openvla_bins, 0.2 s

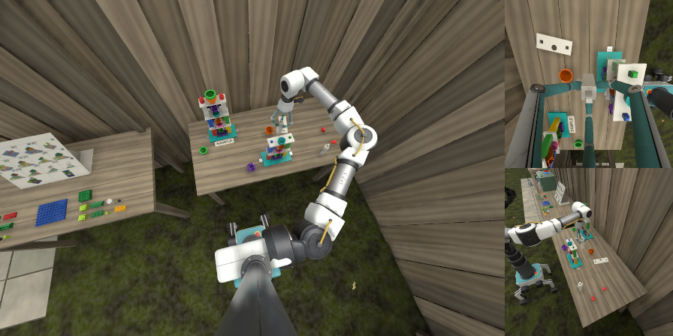R 166 -258 987, 0 36 93, -28 90 -34, 26, tips 0 -21 198, 17 10 199, -15 9 198. Base. Camera 1082, 0 -36 -93

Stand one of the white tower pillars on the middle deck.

125 120 95 129 146 176 16 128 129 127 127 127 127 129 127 127 128 128 128
